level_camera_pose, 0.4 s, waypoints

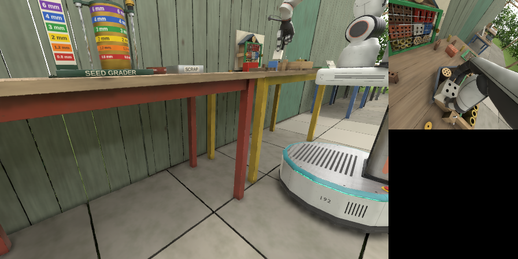R 708 -160 1484, -7 100 4, 60 1 80, 52, tips 22 29 177, 34 103 178, 9 103 178, -15 61 80, -31 60 72. Base. Camera 807, -1 33 94, 100 2 0
R677460621493600504560501580052t500500500i500500500m500500500r500500500l500500500 B500500500

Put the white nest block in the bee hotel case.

R716460624494600507578500563038t502530493i499485497m499485496l501500500
